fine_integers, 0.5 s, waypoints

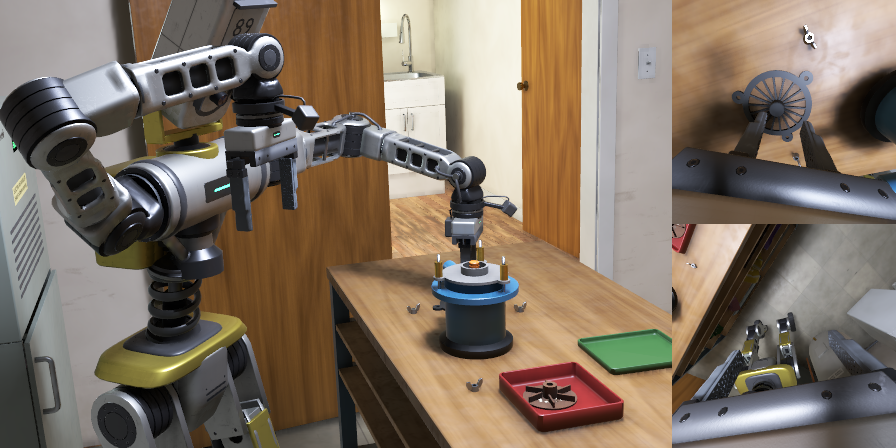R 296 -171 1224, 0 0 -100, 0 -100 0, 110. L 363 477 938, 0 0 -100, 15 -99 0, 45. Base. Camera 910 -1142 1497, -45 86 -25, 89 45 -6
29559,-17072,122387,-31406,5,-2,11000,36306,47681,93782,31295,2421,-69,4457,0,0,0

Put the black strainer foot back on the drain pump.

29569,-17076,122379,-31410,4,1,11000,35685,48680,88517,31291,2557,-24,4458,-1,-1,1
